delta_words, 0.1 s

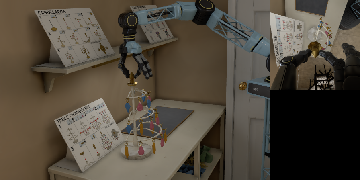R -36 335 1594, 1 100 -1, 93 -1 -37, 21, tips 0 -23 176, 30 95 177, 0 22 178, -30 97 176. Base. Camera 788, -1 26 97, 100 5 0

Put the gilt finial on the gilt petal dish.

R down 5 close 15t500511496i500500500m500483494r500500500 B500500500
